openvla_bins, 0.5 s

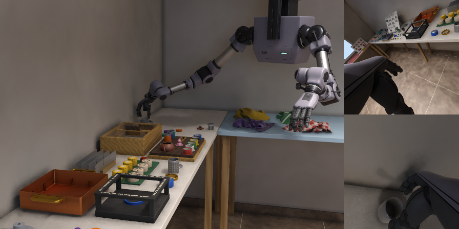R -181 8 2655, 0 98 20, -73 -14 67, 69, tips 15 5 124, 24 89 125, 5 89 126, -11 40 66, -27 38 59. L 522 45 1680, 0 98 20, 69 -14 71, 96, tips 15 12 123, 26 -105 124, 5 -106 125, -16 -106 122, -40 -102 103. Base. Camera 628, 0 -98 -20

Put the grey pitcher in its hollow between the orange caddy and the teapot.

128 150 132 128 128 128 119 128 139 128 127 117 128 128 117 128 128 128 128 128 128 128 128 128 128 128 128 128 255 128 128 128 128 128 128 128 128 128 128 128 128 128 128 128 128 128 128
